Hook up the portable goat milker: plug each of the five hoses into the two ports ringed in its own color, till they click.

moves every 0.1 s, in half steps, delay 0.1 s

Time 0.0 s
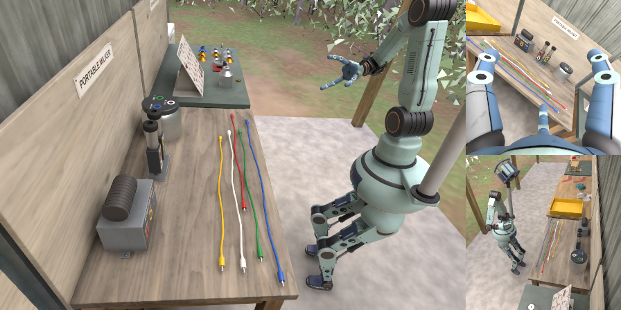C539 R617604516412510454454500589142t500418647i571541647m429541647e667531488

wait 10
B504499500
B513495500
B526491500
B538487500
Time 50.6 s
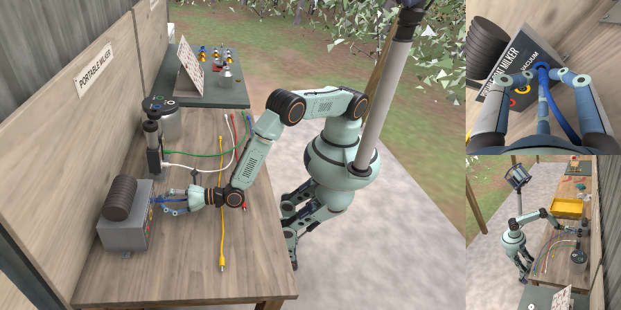C539 R456684401401515495514597522021t500482647i516510647m484509646e554603438

Rt500505500i495497500m504498500
Rt500500499i500499499m502499500
Rt500513493i483490489m515491491
Rt500525484i469482475m529483477
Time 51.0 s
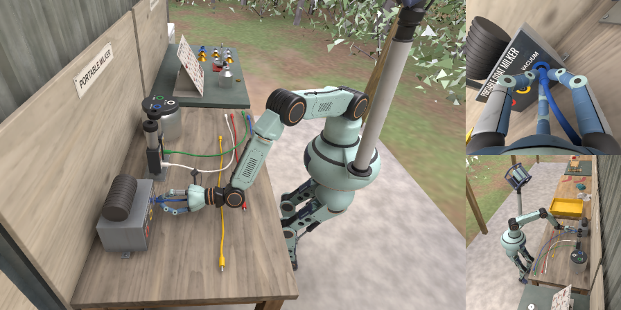C539 R456683401401515495514597522015t500484647i514508648m487508647e554603438

Rt500533476i461477462m537479464
Rt500528482i466480471m532482473
Rt500524485i470481475m528483477
Rt500527483i467479471m531481473
Rt500530480i464478466m534480468
Rt500531478i463477463m536479466
R502500499i463477464
R498496499500500494500
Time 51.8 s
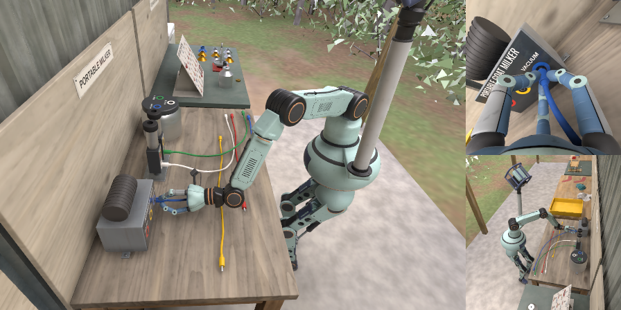C539 R455683401401515495513597522011t500487645i512508646m488507645e554603438

R493494498500500485500
R487494497501500489500
R481498499501500496500
R475500499
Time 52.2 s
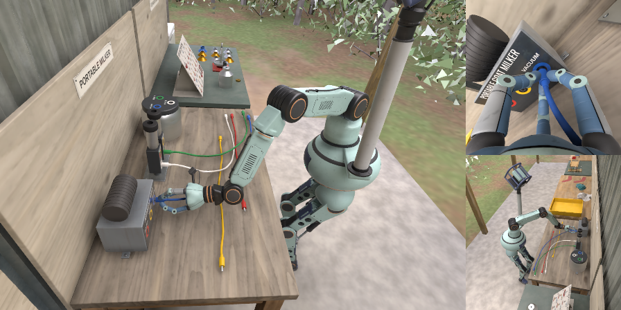C539 R455683400402521495519596522011t500487645i512508646m488507645e554600438

R472500497t500529480
R470500498
R472500497
R470500498
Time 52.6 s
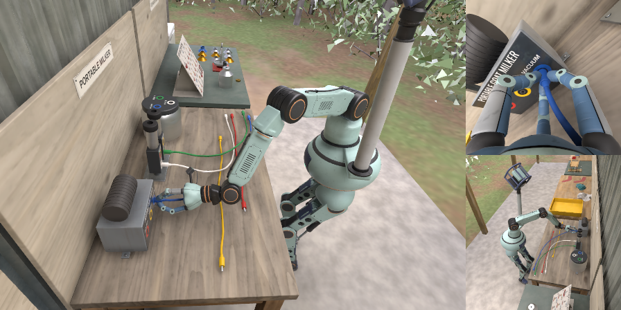C539 R453683400402522495520595522011t500488644i512509646m489508645e554601439

hold
R481500499
R492500500
R492500500
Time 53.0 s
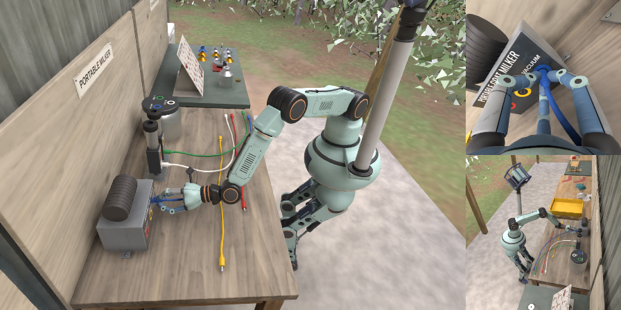C539 R453683400402522495520595522011t500488644i512509646m489508645e554601439

hold
hold
R496500499t500523486i470481476m529483477
R500500500t500508496i488493494m511493494
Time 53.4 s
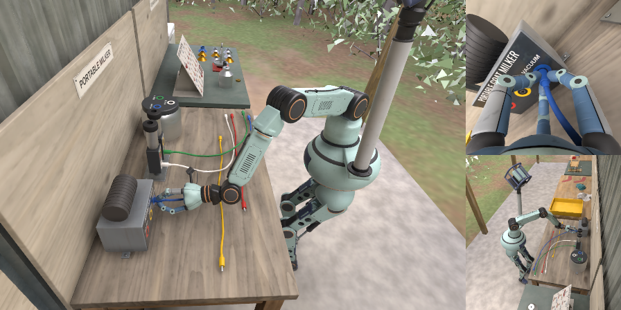C539 R453683400402521495520595522011t500488644i512509646m489508645e554601439

R502500499t500499500i501500500m499500500
Rt500497500i502501500m498501500
Rt500496500i504502500m497502500
R502496499t500490500i509504499m492505500
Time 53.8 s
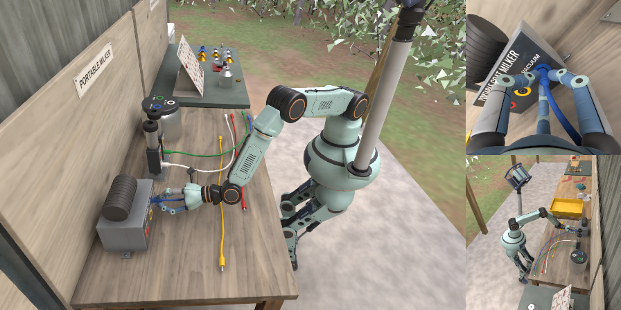C539 R454683400402521495520595522016t500485645i514510647m486509646e554601438

R518480497t500490501i509504499m492504500
R533460493501498498500t500493501i506502500
R552444486507494490500m497501501
R564440478515488479500
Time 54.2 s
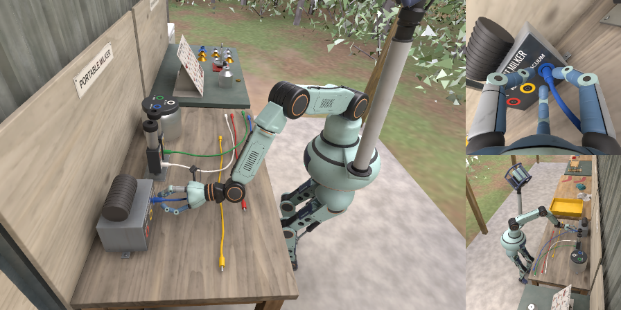C539 R457678399403522495520595523034t500475646i522513646m479513646e556595438

R568450469522476467500
R565466463526466458500
R563478458525460456500
R564486455522454459500t500504500i496498500m504498499
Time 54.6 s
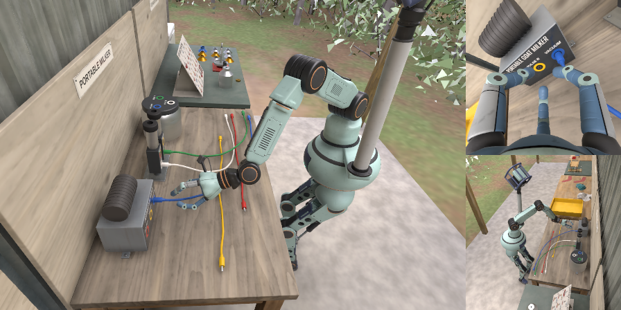C539 R472669393412544484535584541035t500475646i523513646m478513647e564573442

R566492453518448462500
R562494456513448465500t500501500i498499500m503498499
R545498467508460475500t500504499i494496498m507496498
R526500480502474485500t500502499i498498499m502499499
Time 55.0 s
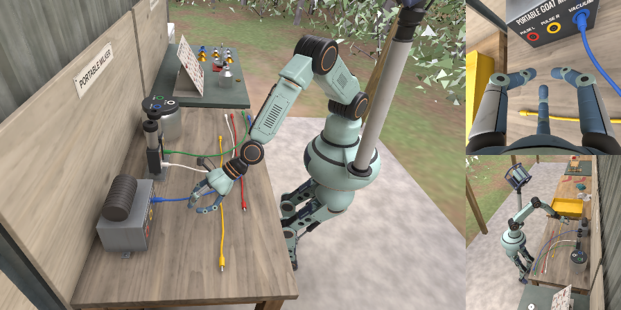C539 R487667383436569465536567565028t500478646i519511646m481511646e570562448

R519502484501482489500t500506498i493496497m506496497
R517500485500484492500t500499501i502501501m497501501
R517500485500484492500
R516504491502484491500
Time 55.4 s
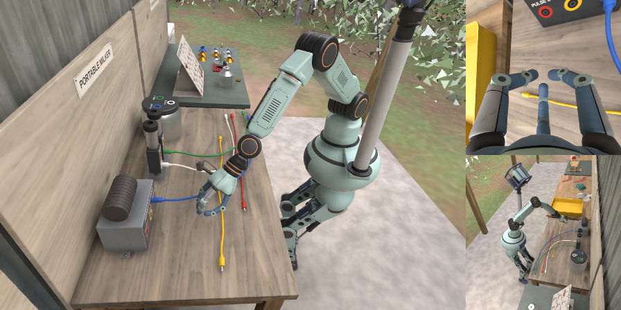C539 R493668379449574457530563572019t500482645i515508645m485508644e570561449

R518506491501480489500m498501501
R531510477496468487500
R544518465491454482500t500499500
R546528458486446481500
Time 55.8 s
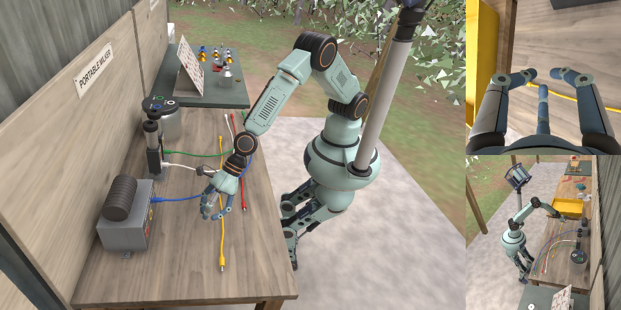C539 R498669376463578450523560577026t500479646i518510646m482510646e569562450

R541538462485446483500
R531548462484454486500
R519556466482462488500
R508554471488478493500
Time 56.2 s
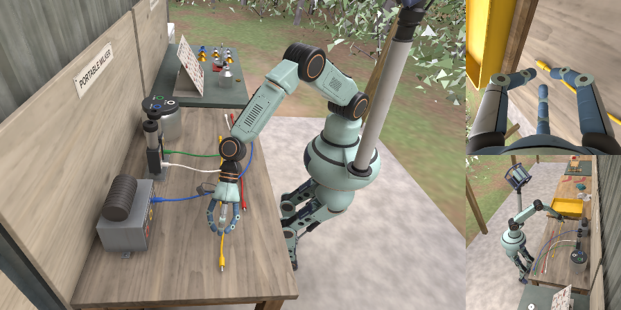C539 R508677367495575434501566575027t500478646i519510646m481510646e561572448

R502544479495492497500
R503524487498498501500
R501510496
hold
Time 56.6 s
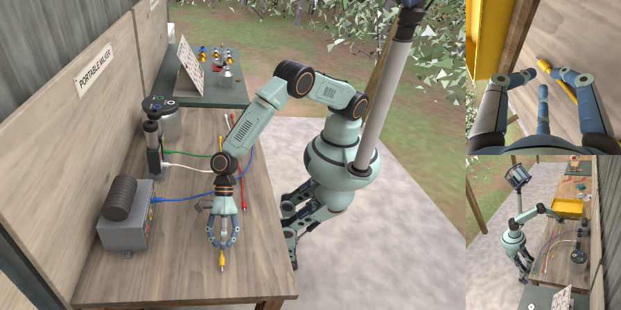C539 R510686362504571430496570571027t500478646i519510646m481510646e557582445

R500502500
hold
hold
R501512481
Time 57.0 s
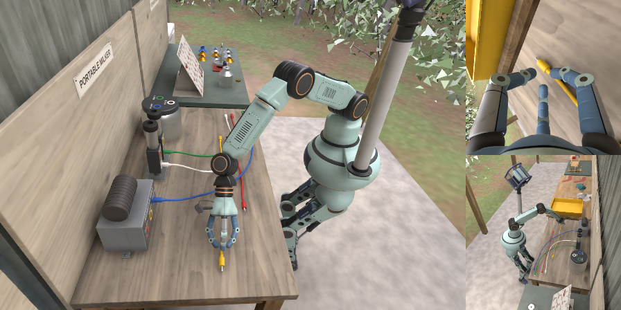C539 R510686362504571430496570571027t500478646i519510646m481510646e557582445

R502524462
R502530462
R499526475500500500500
R501522487
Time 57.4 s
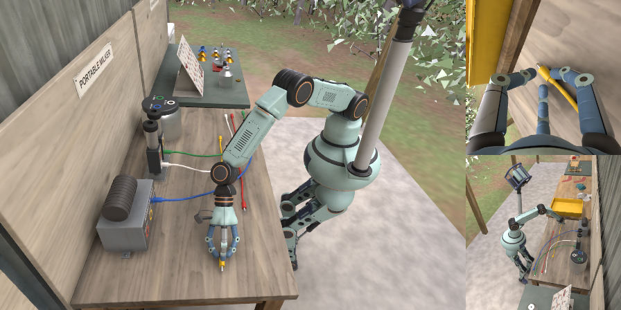C539 R510691355504571430496570571027t500478646i519510646m481510646e556588441

R500516494
hold
R500504500
Ri500502501m500502501
hold
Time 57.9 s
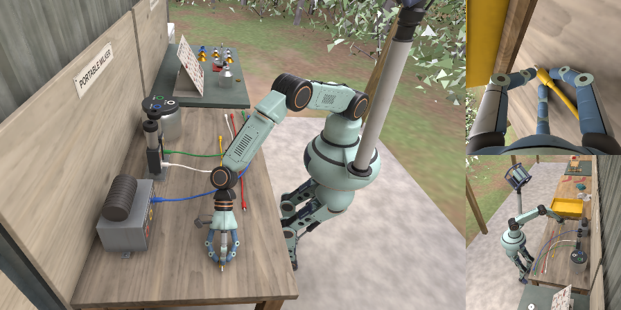C539 R510694354504571430496570571026t500478646i518509646m482509646e556591440

R499504498t500505500i497500501m503500501
R499510498i496499501m504499501
R499516498t500505500
R500514500t500505500i500502501m500502501
R501510498t500503498i497502499m504502499
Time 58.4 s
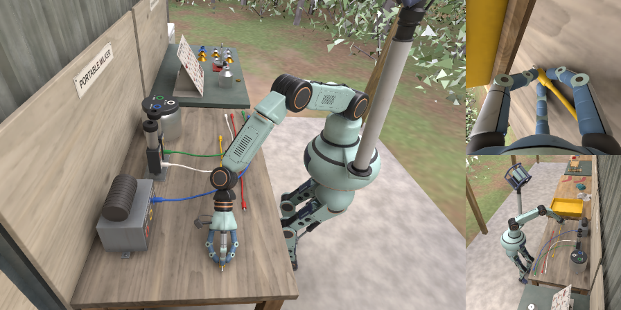C539 R510694354504571429495571571018t500482647i515505646m484505646e556592440

R501500498t500508496i492500496m509500496
R501486498t500506497i493500498m507501498
R499470498i493499497m507499497
R498460501i491497496m509497496
